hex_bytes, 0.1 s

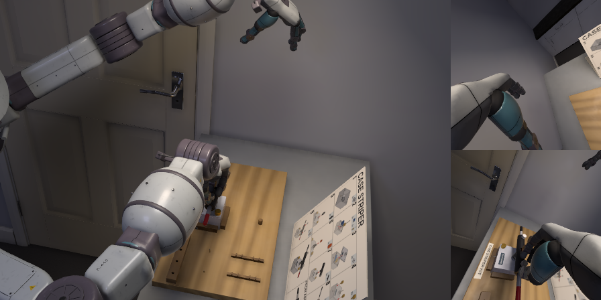R 25 991 1040, 2 100 3, 47 -4 88, 18, tips 21 39 153, 34 77 155, 9 77 155. L 166 680 1332, -21 93 31, -97 -15 -21, 119, tips 21 14 152, 30 -130 154, 6 -130 154. Base. Camera 1157, 4 63 78, 100 -6 0

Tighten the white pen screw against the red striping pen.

7F98088037FF80C641D9F800800800800800800800800800800800800800800800000800800800800800800800800800800800800
